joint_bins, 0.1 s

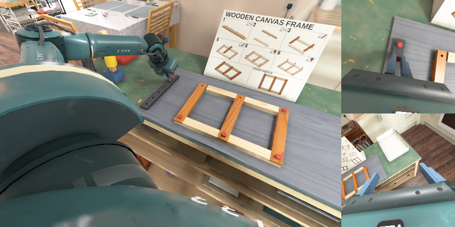R joints 23 102 27 125 -80 82 43, 376 -346 1287, 76 3 -65, -1 -100 -6, 110. L joints 66 85 -80 91 -110 49 34, 489 566 920, 50 18 -85, 34 -94 0, 13. Torso joints 407. Base. Head 51 46. Camera 81 62 1336, 44 54 -72, 77 -64 0

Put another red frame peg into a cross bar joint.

128 128 128 128 128 128 128 255 131 125 131 131 128 134 126 0 128 128 128 128 128 128
